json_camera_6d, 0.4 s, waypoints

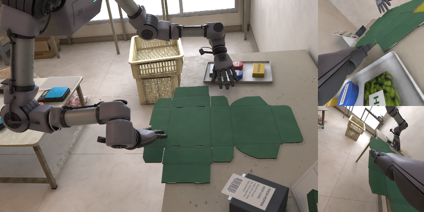R -53 166 1058, 16 78 60, 38 -61 69, 29, tips 56 104 75, 31 146 94, 5 150 107, -20 145 98, -44 120 88. L 289 -97 1405, 23 91 35, 8 -37 93, 29, tips 56 -104 74, 30 -143 97, 5 -153 102, -20 -144 98, -44 -120 88. Base. Camera 1512, -13 -83 -54
{"right": {"position": [-0.053, 0.166, 1.058], "rotation": [-0.911, -0.116, 0.395, 0.378, -0.615, 0.692], "gripper": 0.029, "thumb": [0.056, 0.104, 0.075], "index": [0.031, 0.146, 0.094], "middle": [0.005, 0.150, 0.107], "ring": [-0.020, 0.145, 0.098], "little": [-0.044, 0.120, 0.088]}, "left": {"position": [0.289, -0.097, 1.405], "rotation": [-0.970, 0.186, 0.154, 0.076, -0.371, 0.926], "gripper": 0.029, "thumb": [0.056, -0.104, 0.074], "index": [0.030, -0.143, 0.097], "middle": [0.005, -0.153, 0.102], "ring": [-0.020, -0.144, 0.098], "little": [-0.044, -0.120, 0.088]}, "base": [0.000, 0.000, 0.000]}

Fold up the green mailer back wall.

{"right": {"position": [-0.057, 0.183, 1.092], "rotation": [-0.900, -0.035, 0.435, 0.356, -0.636, 0.685], "gripper": 0.030, "thumb": [0.057, 0.103, 0.075], "index": [0.031, 0.146, 0.094], "middle": [0.005, 0.155, 0.100], "ring": [-0.020, 0.145, 0.098], "little": [-0.045, 0.122, 0.085]}, "left": {"position": [0.289, -0.090, 1.406], "rotation": [-0.970, 0.187, 0.153, 0.074, -0.372, 0.925], "gripper": 0.029, "thumb": [0.056, -0.104, 0.074], "index": [0.030, -0.143, 0.097], "middle": [0.005, -0.153, 0.102], "ring": [-0.020, -0.145, 0.097], "little": [-0.045, -0.122, 0.085]}, "base": [0.000, 0.000, 0.000]}
